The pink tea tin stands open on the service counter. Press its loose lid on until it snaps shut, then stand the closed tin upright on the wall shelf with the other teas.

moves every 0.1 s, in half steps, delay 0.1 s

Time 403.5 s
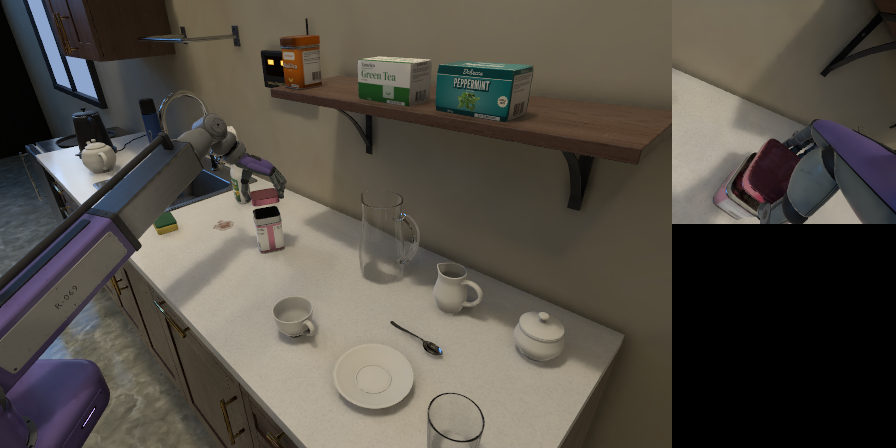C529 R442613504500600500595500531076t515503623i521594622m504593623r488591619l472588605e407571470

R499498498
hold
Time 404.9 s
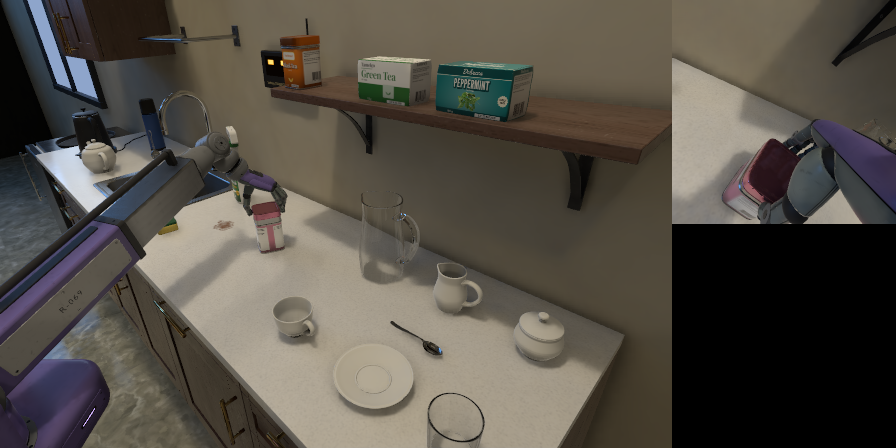C529 R441626505499600502595500531076t514503623i521594622m504593623r487591619l472588605e407582469

R501522497
R499520498t501537493i500481502m501486499r501494500
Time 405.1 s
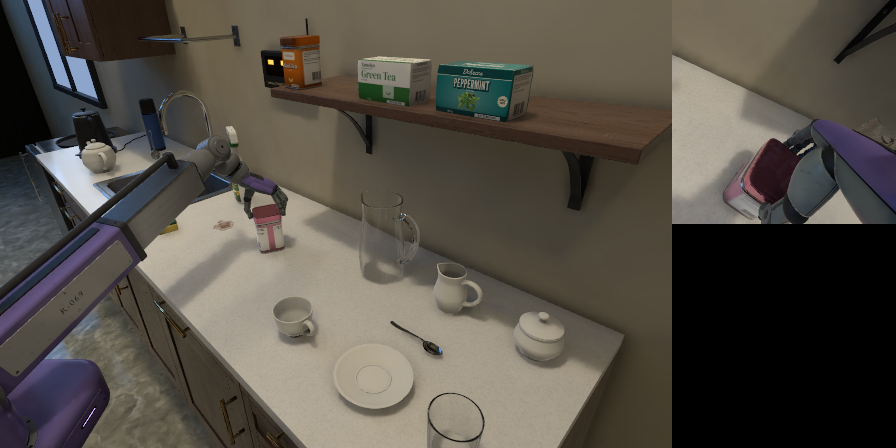C529 R441627505499600502595500531076t514503623i521594622m504594623r487591620l472588605e407583469

R501516497t500535494i500482502m501487500
R502512499t500533495
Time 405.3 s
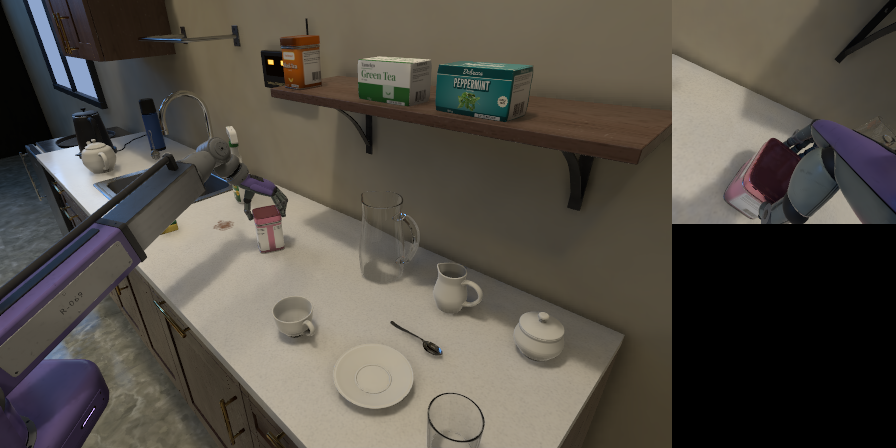C529 R441628505499600502595500531076t514504623i521595622m504594623r487592619l472588605e407584469

R502504499t503537494i499480502r500494500
R502494499t503539493i499479502
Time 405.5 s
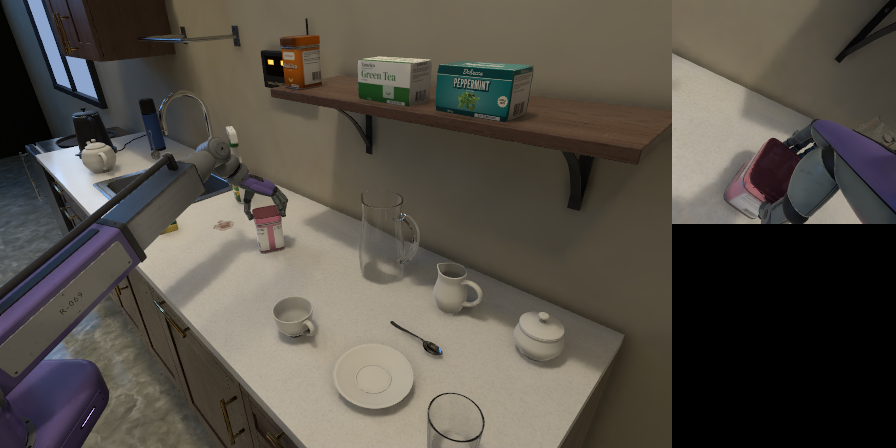C529 R441628505499600502595500531076t514503623i521595622m504594623r488592619l472588605e407584469

R502486499t503540492m500486499
R501480497r501493501
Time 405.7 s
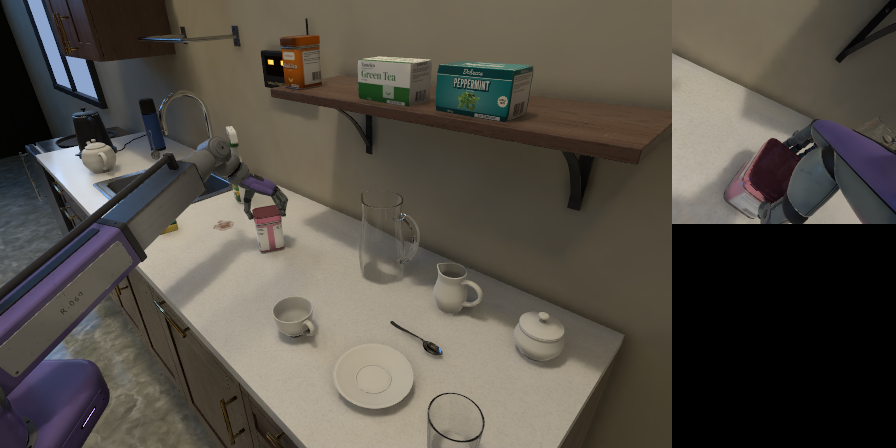C529 R442627505499600502595500531076t516503623i521595622m504594623r487592619l472588605e407583469

R499482496
hold
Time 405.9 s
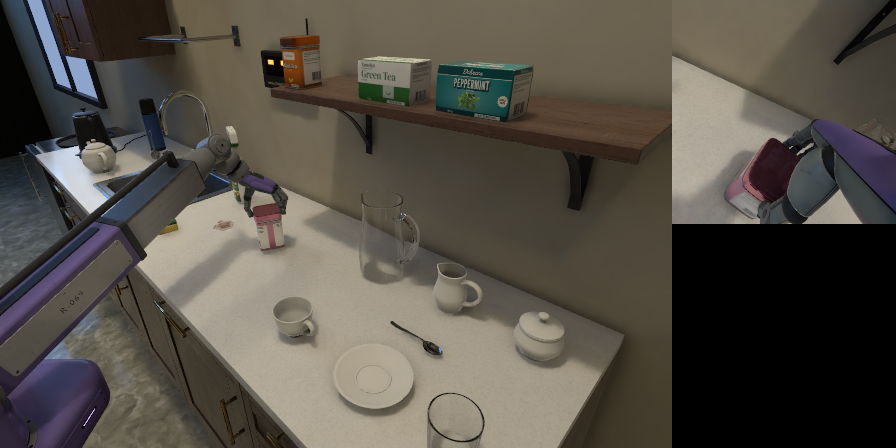C529 R442626505499600502595500531076t516503623i521595622m504594623r487592619l472588605e407582469

Rt500540492r500495500
hold
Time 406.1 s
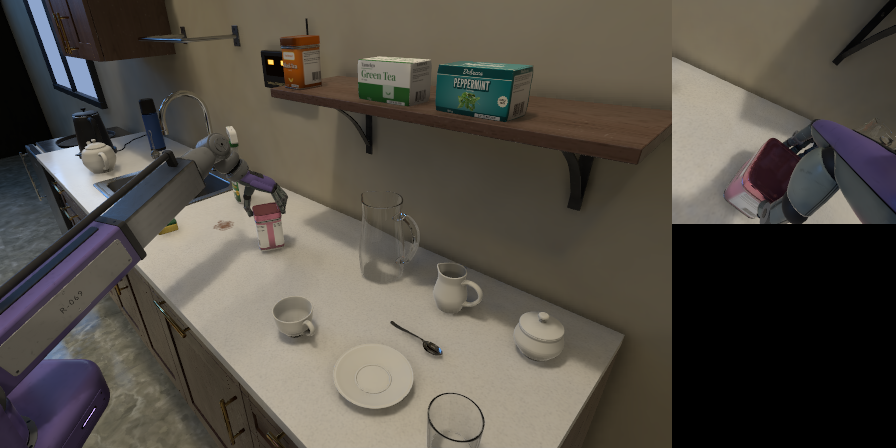C529 R442625505499600502595500531076t516504623i521595622m504594623r487592620l472588605e407581469

hold
R499506498t500521499i500489502m500493500r501497500
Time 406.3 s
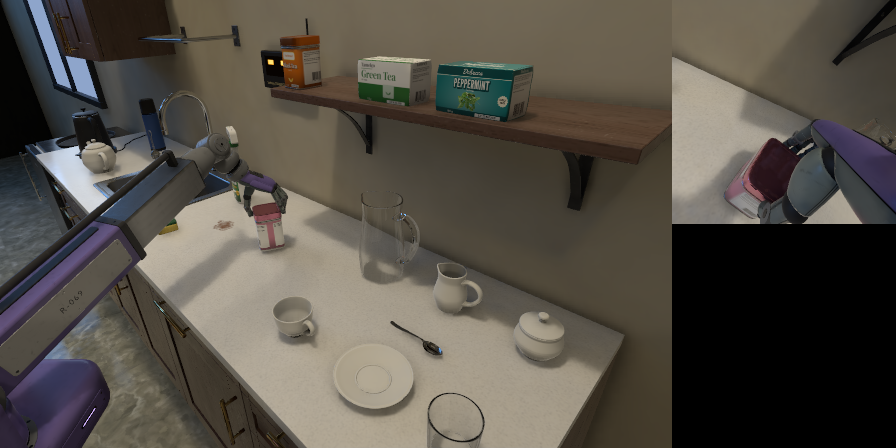C529 R442625505499600502595500531076t515504623i521595622m504594623r487592619l472588605e407581469

R499514498t501500500i501500500m500499500r500500501
R499510498t501499500i500501500m500501500l500501500
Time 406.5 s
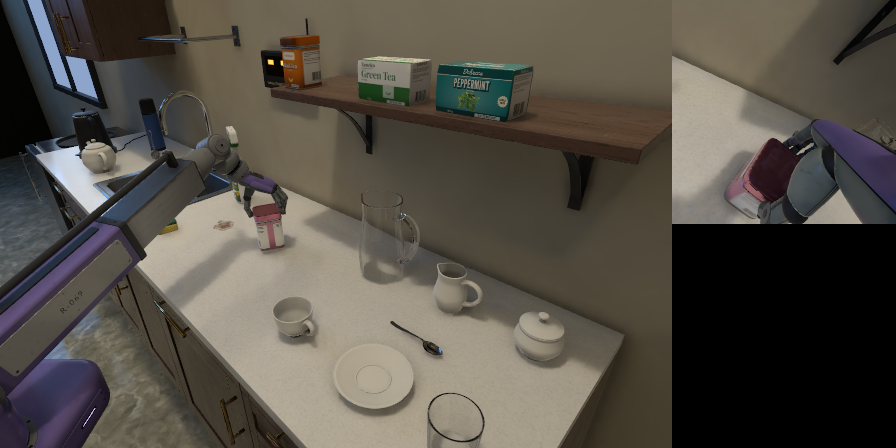C529 R441627505499600502595500531078t516502623i521595622m504594623r487592619l472588605e407583469

Rr500501500
Rt500501500i500501500m500501500r500501500l500502499
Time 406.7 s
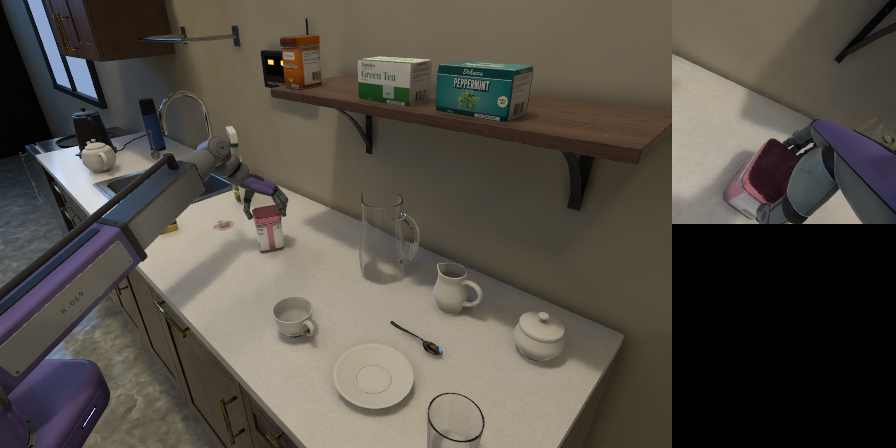C529 R441627505499600502595500531080t516500622i521596621m504595623r487593620l472589604e407583469

Rt500501500i500501500m500501500r500502500
Rt500496500i500505499m500505500r500505500l500504498
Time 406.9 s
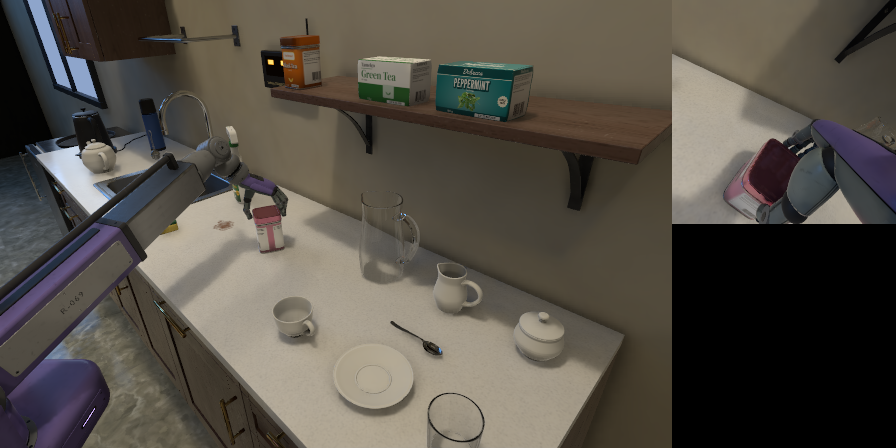C529 R441627505499600502595500531081t516500622i521597621m504596623r487594620l472590604e407583469

R501498497503500501500t500490499i500507498m500508500r500508500l500508497
R502500492512500504500t500488499m500508500r500510500l500508496
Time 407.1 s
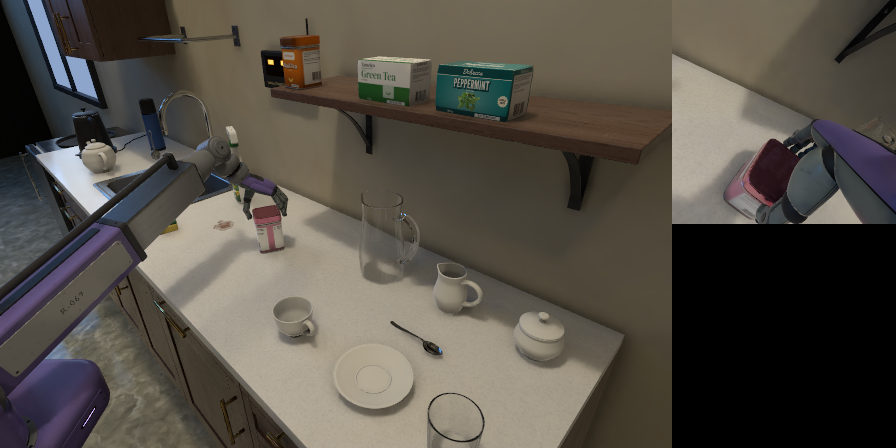C529 R441627505499600503595500531089t516497622i521601620m504600623r487598620l472593603e407583469

R505502485522500507500t499493499l500507496
R506502480534500511500l500505497
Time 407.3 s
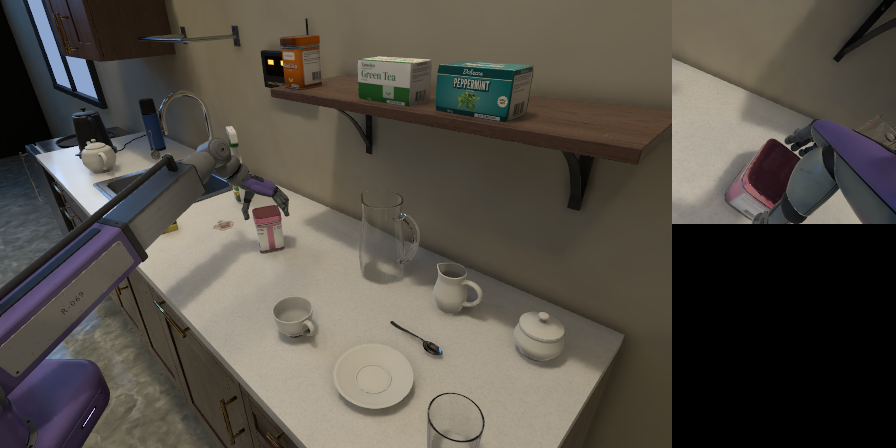C529 R442628504497599510595500531093t516490622i521603619m504604623r487604620l472599600e408584465

R506504477543500515500
R508508476547500517500
